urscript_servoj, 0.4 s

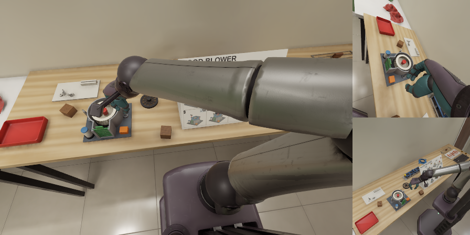R joints -81 -8 -34 119 -10 31 7, 337 289 198, 0 0 -100, 70 71 0, 15, tips 15 32 124, 24 61 125, 7 61 125, -10 40 66, -21 39 60. Torso joints 655. Base. Camera 9 148 645, 51 -7 -85, -13 -99 0
servoj([-1.4091, -0.1419, -0.5928, 2.0749, -0.1661, 0.5384, 0.1186])
rq_move(216)
set_thumb([0.015, 0.032, 0.124])
set_index([0.024, 0.061, 0.125])
set_middle([0.007, 0.061, 0.125])
set_ring([-0.010, 0.040, 0.066])
set_little([-0.021, 0.039, 0.060])
set_torso([0.655])
set_base([0.000, 0.000, 0.0000])

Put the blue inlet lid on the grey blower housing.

servoj([-1.4093, -0.1412, -0.5923, 2.0747, -0.1662, 0.5378, 0.1195])
rq_move(215)
set_thumb([0.015, 0.031, 0.124])
set_base([0.000, -0.113, -0.0001])
